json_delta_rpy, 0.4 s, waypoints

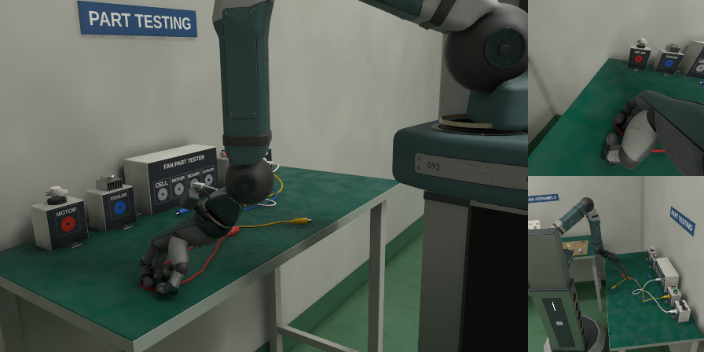R 379 -370 799, 55 5 -84, -4 -100 -9, 13, tips 17 27 106, 17 67 108, 6 44 74. Base. Camera 734 239 1148, -69 -69 -24, -70 71 -3

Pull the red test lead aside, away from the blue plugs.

{"arm": {"position": {"x": 48.3, "y": 23.6, "z": -1.1}, "rotation": {"roll": -0.2, "pitch": 0.1, "yaw": 5.9}, "thumb": {"thumb_x": 0.0, "thumb_y": -0.1, "thumb_z": 0.0}, "index": {"index_x": -1.1, "index_y": 0.5, "index_z": 0.5}, "middle": {"middle_x": 0.5, "middle_y": 0.5, "middle_z": -0.6}}}
